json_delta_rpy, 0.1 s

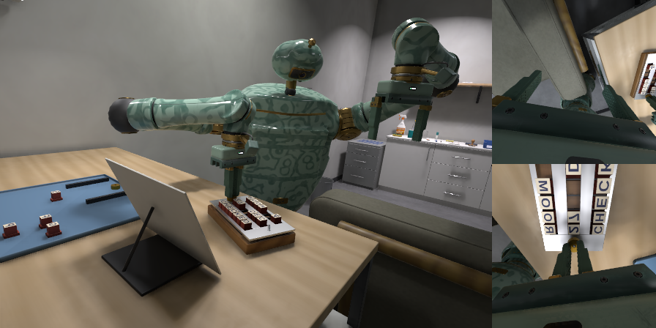R 419 -225 58, 0 0 -100, 52 -86 0, 12. L 512 143 232, 0 0 -100, 0 -100 0, 110. Base. Camera 1079 -331 301, -95 20 -24, 19 98 6

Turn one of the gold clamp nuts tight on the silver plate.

{"right": {"position": {"x": 0.1, "y": 0.0, "z": 0.0}, "rotation": {"roll": 0.0, "pitch": 0.3, "yaw": -12.4}}}
